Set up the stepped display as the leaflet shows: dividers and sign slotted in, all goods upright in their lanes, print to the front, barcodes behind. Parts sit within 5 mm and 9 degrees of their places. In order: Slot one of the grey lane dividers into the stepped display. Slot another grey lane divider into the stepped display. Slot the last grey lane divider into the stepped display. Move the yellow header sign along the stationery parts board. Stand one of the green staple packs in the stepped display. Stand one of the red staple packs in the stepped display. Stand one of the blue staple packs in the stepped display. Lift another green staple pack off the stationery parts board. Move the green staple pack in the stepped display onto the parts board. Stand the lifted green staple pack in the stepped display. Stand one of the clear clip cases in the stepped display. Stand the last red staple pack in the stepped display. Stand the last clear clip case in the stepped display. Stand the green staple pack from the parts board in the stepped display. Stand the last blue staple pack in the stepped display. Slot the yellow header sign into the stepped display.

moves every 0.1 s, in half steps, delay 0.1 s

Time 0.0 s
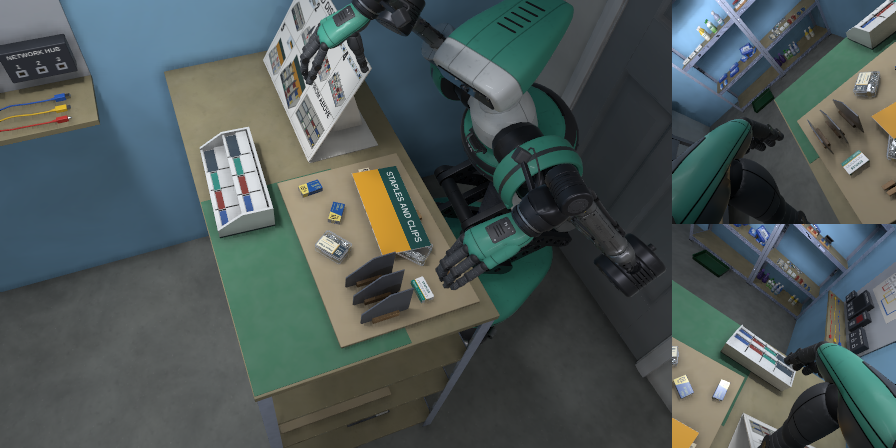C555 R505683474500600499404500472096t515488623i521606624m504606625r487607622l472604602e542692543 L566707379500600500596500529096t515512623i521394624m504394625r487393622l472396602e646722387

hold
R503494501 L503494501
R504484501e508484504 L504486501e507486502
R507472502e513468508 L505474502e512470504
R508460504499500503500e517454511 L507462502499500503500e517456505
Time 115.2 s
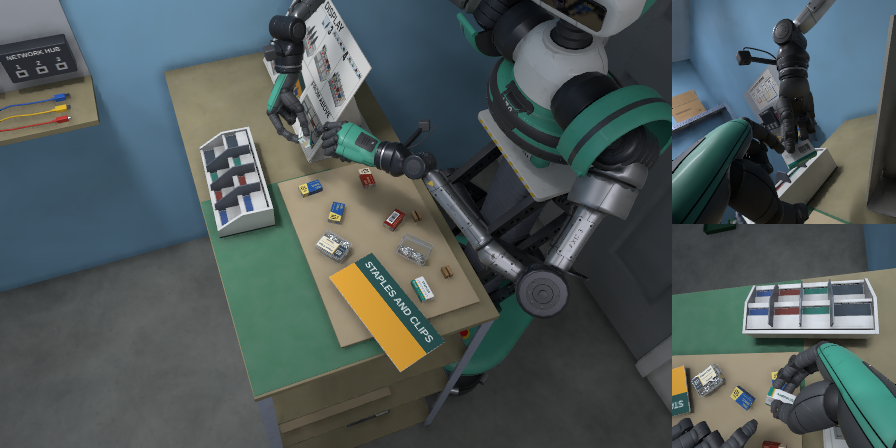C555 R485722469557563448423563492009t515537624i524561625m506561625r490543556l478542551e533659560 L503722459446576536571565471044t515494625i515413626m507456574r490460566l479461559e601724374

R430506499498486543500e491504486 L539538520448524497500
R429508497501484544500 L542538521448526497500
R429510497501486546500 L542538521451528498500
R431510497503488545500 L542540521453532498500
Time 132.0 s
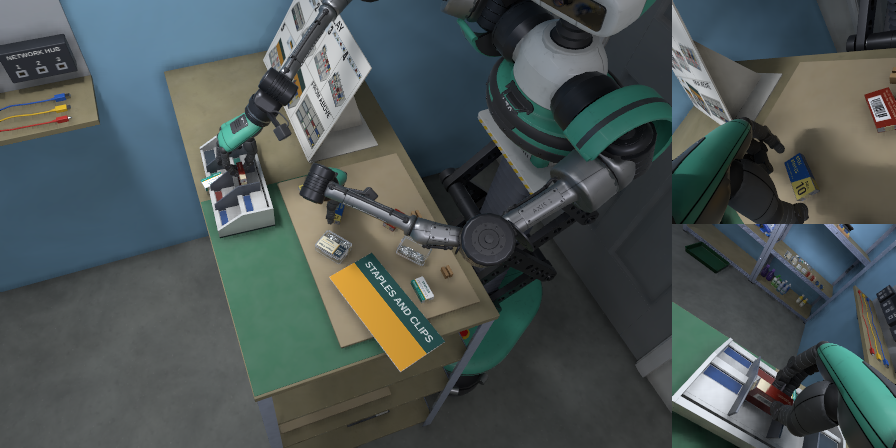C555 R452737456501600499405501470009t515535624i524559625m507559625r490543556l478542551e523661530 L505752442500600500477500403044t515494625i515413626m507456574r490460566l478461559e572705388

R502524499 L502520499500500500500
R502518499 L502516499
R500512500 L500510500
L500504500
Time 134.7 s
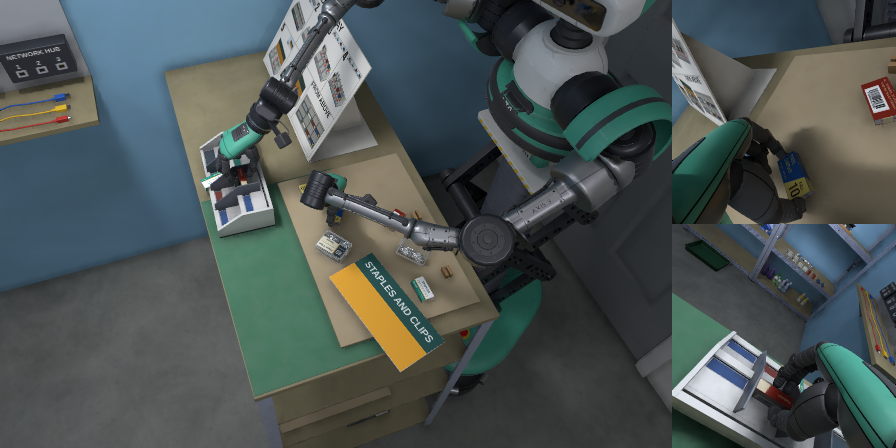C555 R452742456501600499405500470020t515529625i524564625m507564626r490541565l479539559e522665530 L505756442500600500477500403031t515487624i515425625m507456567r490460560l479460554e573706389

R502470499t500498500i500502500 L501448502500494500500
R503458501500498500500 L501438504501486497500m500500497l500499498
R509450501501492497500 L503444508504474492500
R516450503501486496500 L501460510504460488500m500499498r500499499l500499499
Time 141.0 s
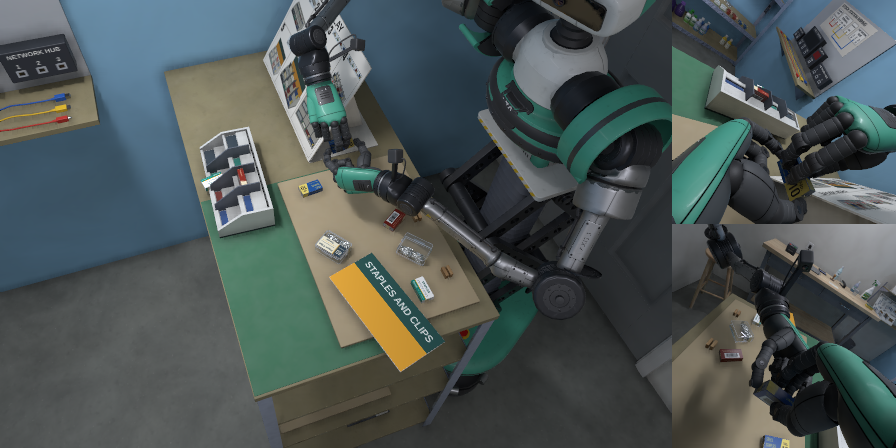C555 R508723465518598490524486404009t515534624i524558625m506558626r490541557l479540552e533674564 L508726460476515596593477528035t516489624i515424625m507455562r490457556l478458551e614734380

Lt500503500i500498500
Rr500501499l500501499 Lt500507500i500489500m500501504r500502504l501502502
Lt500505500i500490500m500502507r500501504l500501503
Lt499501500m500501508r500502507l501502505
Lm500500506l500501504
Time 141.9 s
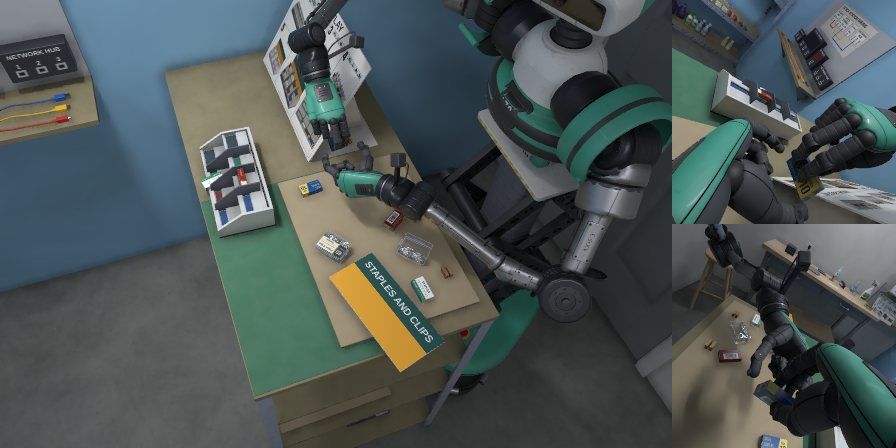C555 R507720465518598490523486404009t515534624i524558625m506558626r490542556l478542551e533674564 L509725456476517596594478528044t515494624i515413625m507457574r490459564l478460558e615733377

R471492483515524501500 L529506437470516511500r500500502
R458500479518534502500 L532510440460522514500
R453506474520540502500 L535512443455526516500
R452508472518542504500e485470465 L536512445453530517500
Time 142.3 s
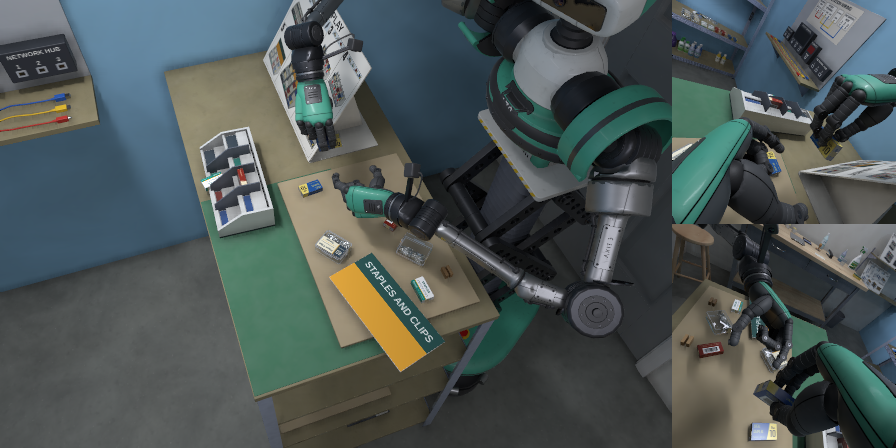C555 R500719461516599498504497400009t515534624i524558625m506558626r490542556l478542551e531671560 L516727443486538591598492519044t515494624i515413625m507457574r490459566l479460559e620720363

R452510472518542504500e487468462 L536514445453532517500
R451510475517544505500e489468462 L536514445455532518500
R450510473515546507500 L538514446457534517500
R452510472512546509500 L536514447457536517500
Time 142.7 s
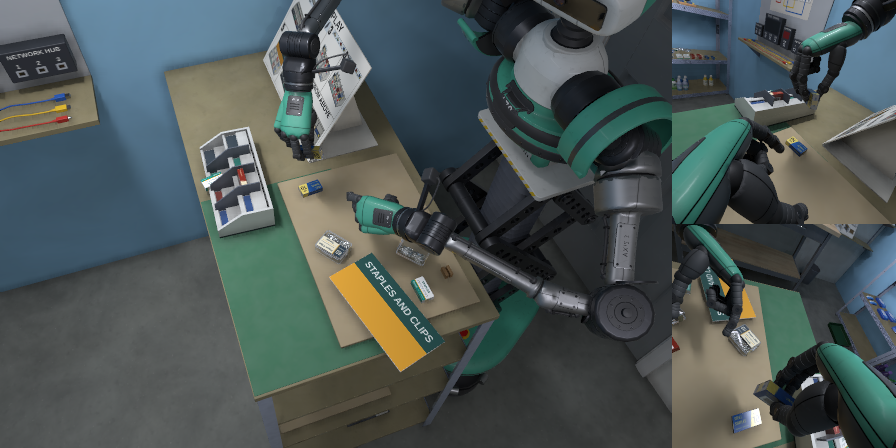C555 R489722456515599506472510404009t515534624i524558625m506558626r490542556l478542551e527665552 L524731431498566575600507496044t515494624i515413625m507457574r490459566l479460559e624708356

R452510472510544509500 L537516449459538517500
R451510475510546509500 L537516449462540518500
R453510474508546510500 L537514449464540517500
R453510474507546513500e495474444 L539516448464542517500
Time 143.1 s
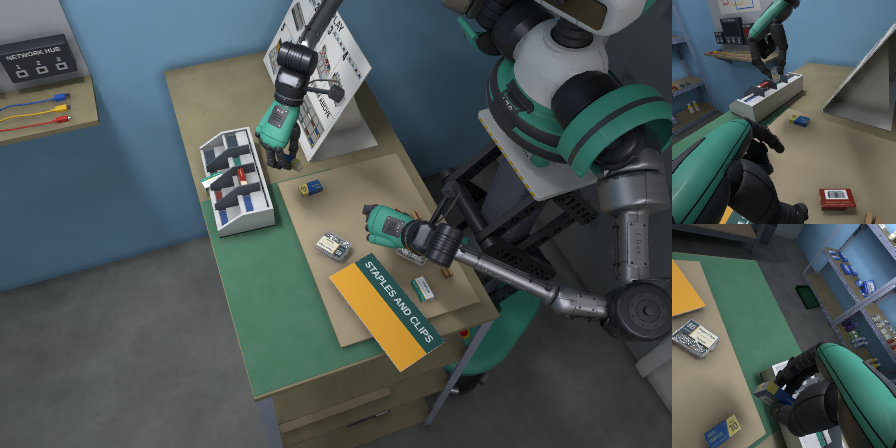C555 R479724451511599510442515420009t515534624i524558625m506558626r490542556l478542551e525660542 L533735419506585552593514465044t515494624i515413625m507457574r490459566l479460559e629702352

R453510474505546513500 L539516448466544516500
R453510474503546516500 L539516448467544516500
R451512475502544516500 L539518448469546515500
R451512475500544517500 L539518448469546515500
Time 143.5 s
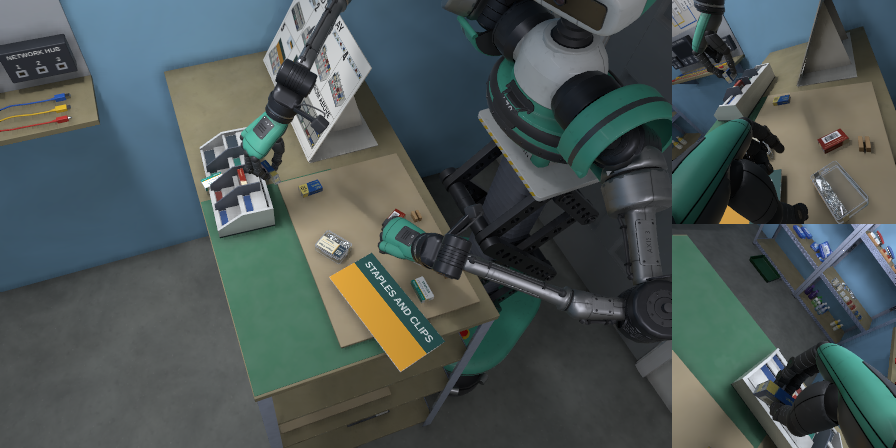C555 R468726445505599510417510444009t515534624i524558625m506558626r490542556l478542551e524656530 L541739407508596527575512435044t515494624i515413625m507457574r490459566l479460559e633698351

R456516477499538515500 L539518448471546514500
R463520479498530513500 L540518450476548515500
R471522485500522511500 L533514456481542511500
R482520491500512506500 L524510470486530507500
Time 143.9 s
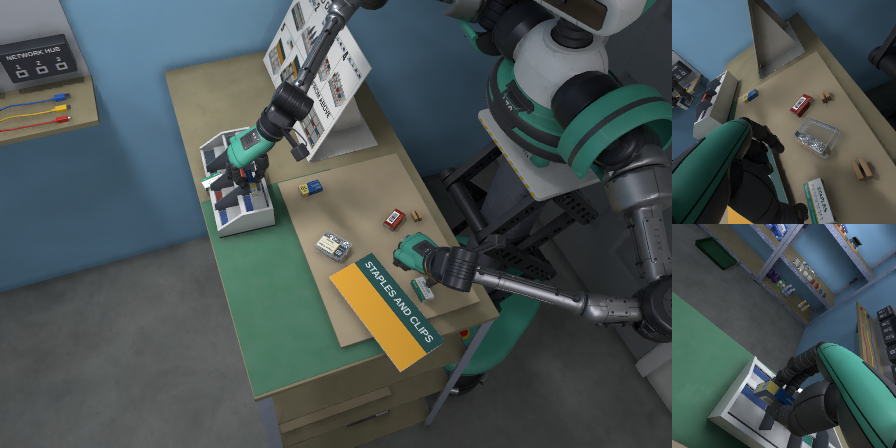C555 R459730440498600509406501467009t515534624i524558625m506558626r490542556l478542551e524658518 L549743395502600506548504412044t515494624i515413625m507457574r490459566l479460559e637694350

R490514497 L513506483491516505500
L506502494496506501500
hold
Rt500513496i498493498m500493496r500501500
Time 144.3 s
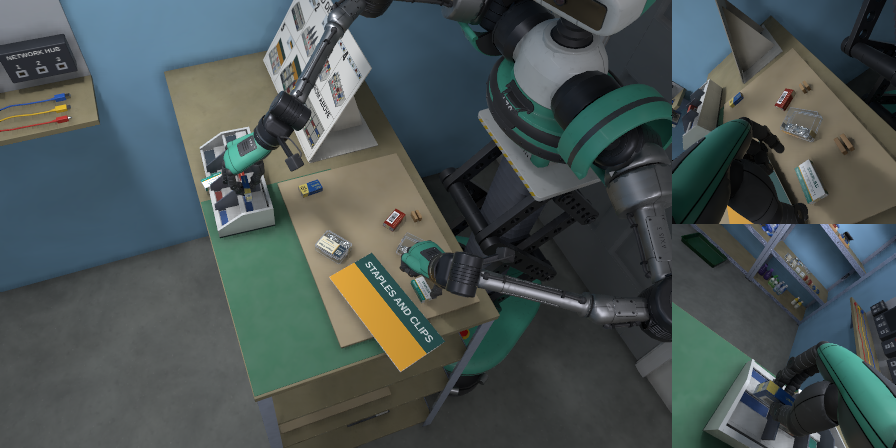C555 R457732439496600509405499470009t515534624i524558625m506558626r490542556l478542551e524660515 L551744391500600500538500407044t515494624i515413625m507457574r490459566l479460559e639692349

L500500500500500500500
R500502500 L500506500
R498506501e501498497 L500518500
R498514501499500498500e499504492 L501526497
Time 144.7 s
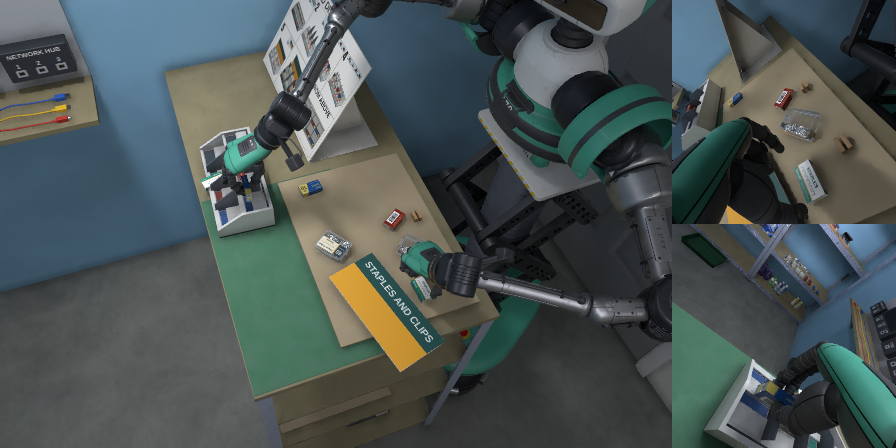C555 R457732440496600509405499470009t514534624i523558626m506558625r490543556l478542551e524660515 L551745391500600500538500407044t515494624i515413625m507457574r490459566l479460559e638692349

R498518501e499508496 L501532497
R499522503 L499530498
R499532504 L501530502
R499528503 L500520500
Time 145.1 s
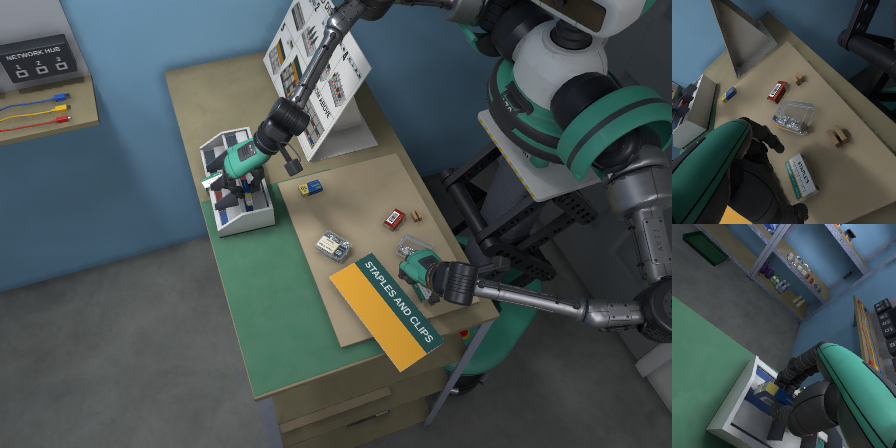C555 R457738440497600509405500470009t514534624i523558626m506558625r490543556l478542551e523663514 L551752391500600500538500407044t515494624i515413625m507457574r490459566l479460559e638695350

R500528500 L502520499
R502524499 L500518500
R502518499 L500514500
R502510499 L500508500
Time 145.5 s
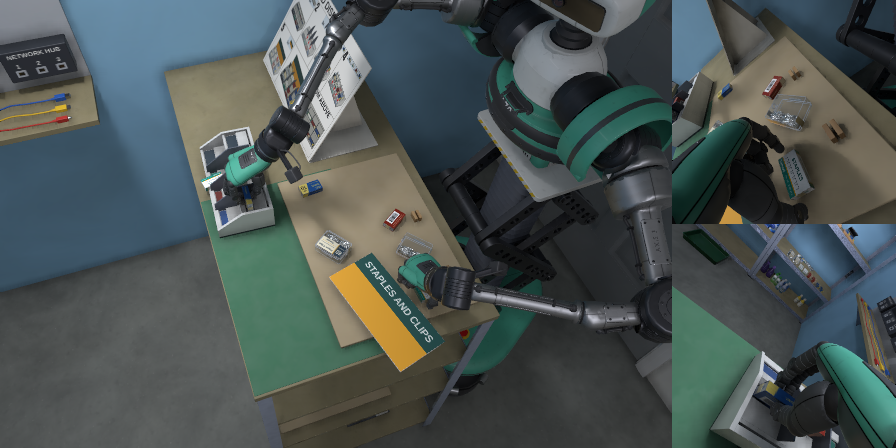C555 R457743440497600509405500470009t514534624i523558626m506558625r490543556l478542551e523665513 L551756391500600500538500407044t515494624i515413625m507457574r490459566l479460559e638696350

R500504500
hold
hold
R500498500
